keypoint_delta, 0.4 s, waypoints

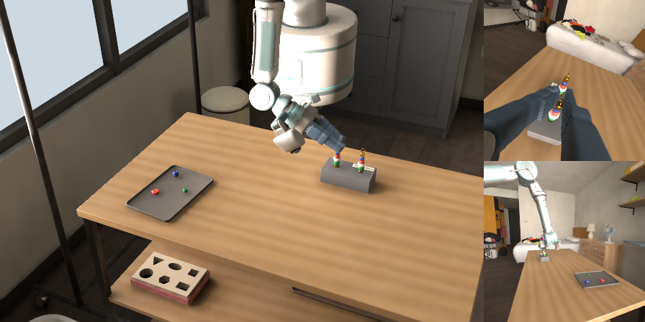R 239 876 1358, 81 48 -35, -37 -5 -93, 10. Base. Camera 989, -2 56 83, 100 3 0

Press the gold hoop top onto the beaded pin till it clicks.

R501500501503502511494501488 B500500500
